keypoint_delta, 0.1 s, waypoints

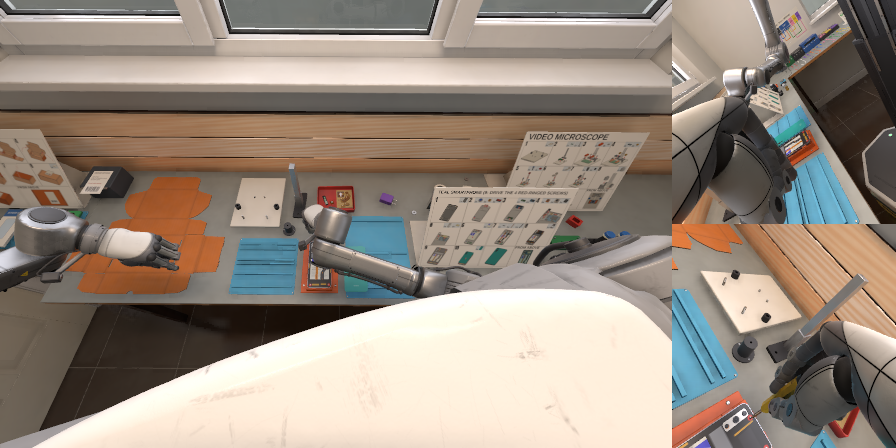R -70 715 382, 0 100 1, -47 -1 88, 4, tips 17 41 133, 25 61 134, 7 62 134, -11 36 73. L -407 594 218, 30 95 0, -95 30 0, 0, tips 23 -48 87, 19 -50 134, 6 -47 80, -11 -44 71. Base. Head -18 60. Camera 834, 0 87 50, 100 0 0

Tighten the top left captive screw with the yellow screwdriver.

R502497502505499513490499482t504519492i499492497m499490496r500501499 L500500500501500500501499500t500500500i499499500m500500500r500500500 B500500500 E501500
